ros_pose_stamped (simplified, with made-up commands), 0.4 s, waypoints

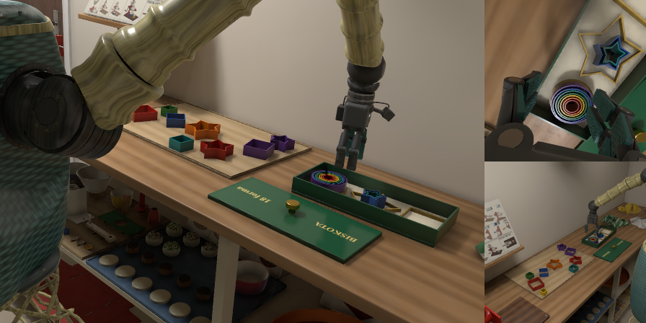R 649 -563 91, 0 0 -100, -100 -8 0, 79. Base. Camera -545 -835 533, 84 40 -37, 46 -88 9
pose: {position: {x: 0.6491, y: -0.5633, z: 0.0915}, orientation: {x: 0.734, y: -0.679, z: 0.000, w: 0.000}}
gripper: {position: 0.0791}
base: {forward: 0.0000, left: 0.0000, turn_left: 0.000}

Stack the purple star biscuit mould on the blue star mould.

pose: {position: {x: 0.7302, y: -0.4437, z: 0.0962}, orientation: {x: 0.826, y: -0.564, z: 0.001, w: -0.004}}
base: {forward: 0.0002, left: 0.0001, turn_left: 0.000}
